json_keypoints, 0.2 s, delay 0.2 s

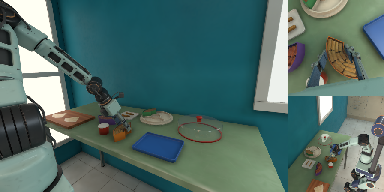R 457 139 41, 48 -5 -88, -9 -100 1, 61. Base. Camera 21 -404 359, 73 64 -22, 65 -76 -5
{"arm": {"points": [399.5, 144.5, 146.4, 460.4, 178.9, 40.9, 453.0, 98.4, 41.3]}, "base": [0.0, 0.0, 0.000]}

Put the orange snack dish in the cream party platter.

{"arm": {"points": [411.7, 139.6, 184.8, 470.5, 174.6, 79.2, 467.7, 99.3, 79.6]}, "base": [0.0, -0.2, 0.000]}
